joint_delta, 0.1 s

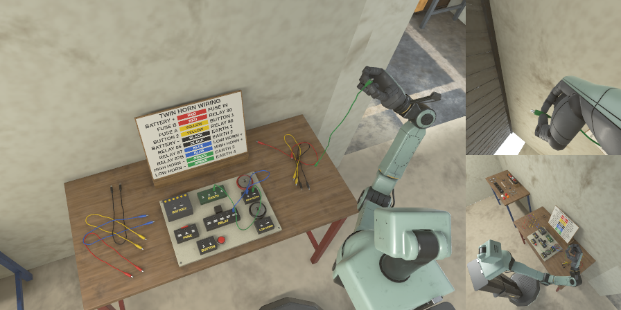R joints 49 54 92 118 -78 61, 544 -226 756, -14 92 38, 98 6 21, 0, tips 22 42 129, 25 65 131, 8 54 76, -14 52 67. Torso joints 676. Base. Camera -84 447 1574, 52 -21 -83, -33 -94 3

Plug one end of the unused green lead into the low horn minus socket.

R499500498499499499500t500504498i501496498m500500500r500500500
